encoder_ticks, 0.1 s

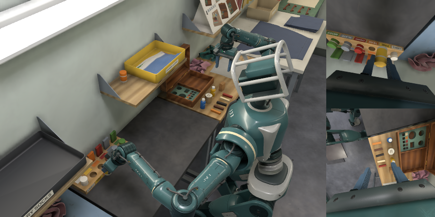R joints 134 69 -94 117 -57 116 -35, 311 -304 1081, 0 -1 -100, 100 -1 0, 58. L joints 98 85 -93 104 80 -62 21, 505 458 920, 57 0 -82, 1 100 1, 32. Torso joints 286. Base. Camera -134 1045 1958, 40 -65 -65, -85 -52 0
3578,2833,982,3376,1400,3363,1652,58,3164,3015,988,3231,2953,1346,2290,32,286,0,0,2048

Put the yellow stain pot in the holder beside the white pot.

3574,2833,986,3376,1400,3364,1652,58,3217,2951,880,3130,2975,1410,2259,22,286,0,0,2048
